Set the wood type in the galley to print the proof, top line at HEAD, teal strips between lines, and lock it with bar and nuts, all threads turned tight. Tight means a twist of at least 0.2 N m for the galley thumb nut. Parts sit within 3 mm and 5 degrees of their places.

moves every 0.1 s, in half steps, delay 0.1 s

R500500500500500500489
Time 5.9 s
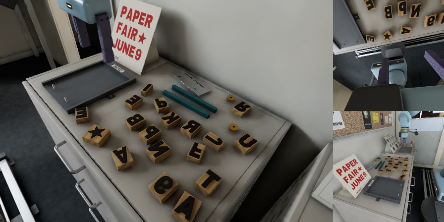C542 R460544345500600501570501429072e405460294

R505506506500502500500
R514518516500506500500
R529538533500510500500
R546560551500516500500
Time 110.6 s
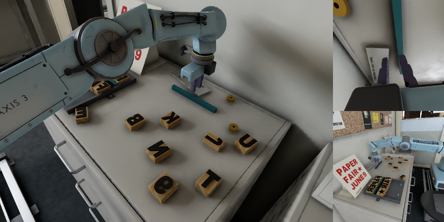C542 R527600392499600500432500426023e469542335

hold
hold
hold
hold
R494500492
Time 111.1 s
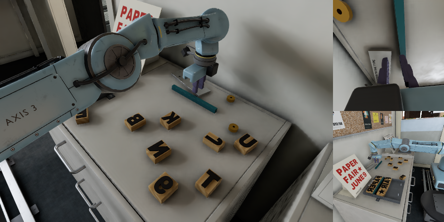C542 R528601392499600500431499427023e472547333

R486502484
R480500481
R482502480
R485502487
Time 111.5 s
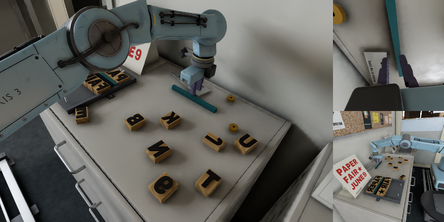C542 R526601390499600500431500427023e467536335

R493504494
R499516498
R499530498
R499532498
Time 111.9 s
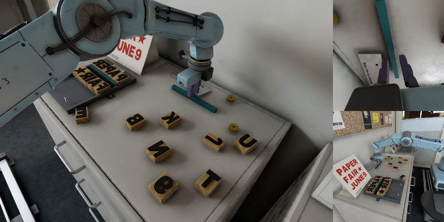C542 R524603387499600500431500427023e464532336

R496522497
hold
hold
R500500500
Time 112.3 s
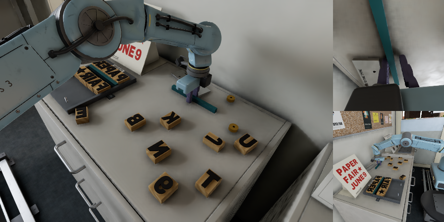C542 R523608387499600500431500427023e464534336

hold
R500500500500500500485
hold
hold
hold
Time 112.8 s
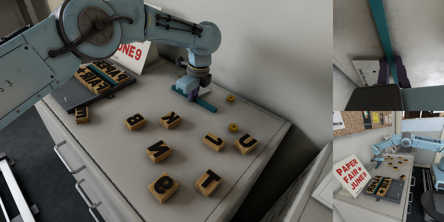C542 R523608387499600500431500427014e464534336

hold
hold
hold
R500492500
R500480500
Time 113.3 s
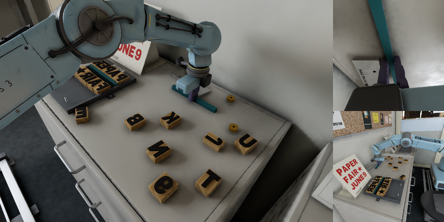C542 R523608387499600500431500427012e464534336

R500468500
R500462500
R486462502
R462468505
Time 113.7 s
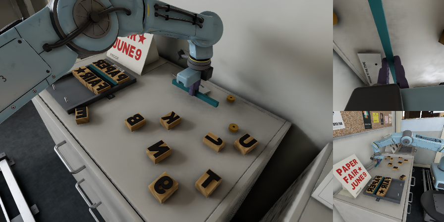C542 R523600387499600500431500427012e463531335

R432474510503500501500
R402476513
R383478515501502502500
R379482515501502502500
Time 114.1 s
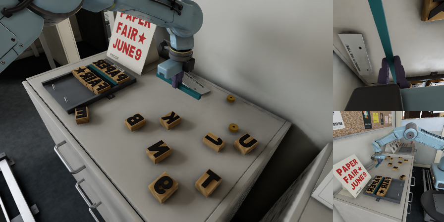C542 R506595389499600502431501427012e452517337

R376488514502502504500
R376490514502500504500
R377494516504500503500
R377498516
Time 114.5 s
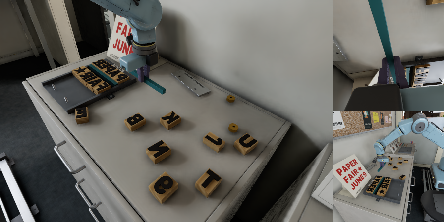C542 R482593392497600503430500428012e434505338

R377502516502502504500
R375506517502502504500
R377510516
R377514516504500503500e423494501
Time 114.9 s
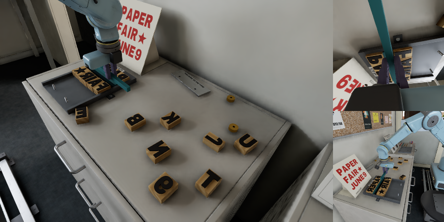C542 R455593395495600505430500429012e417498337

R381518515504502503500e428498501
R389520513502502504500
R418520510
R448516507
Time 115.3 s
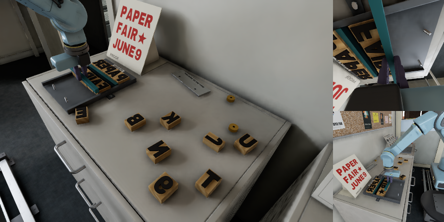C542 R427597399493600507429500430012e401498337

R475510503
R490504502
hold
hold
